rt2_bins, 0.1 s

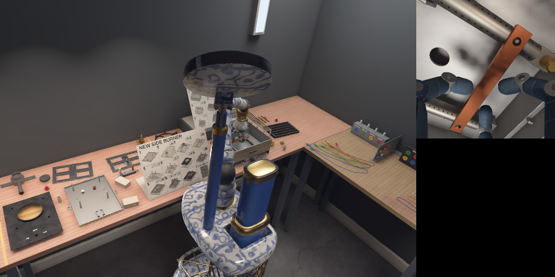R 418 -383 69, 1 0 -100, 100 1 1, 36, tips 0 -26 132, 22 13 133, -22 13 132. Base. Camera -820 757 1202, 67 -49 -57, -54 -84 8

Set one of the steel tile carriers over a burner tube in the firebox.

0 128 128 134 128 128 128 191 128 128 128 128 128 128 128 128 128 128 128 128
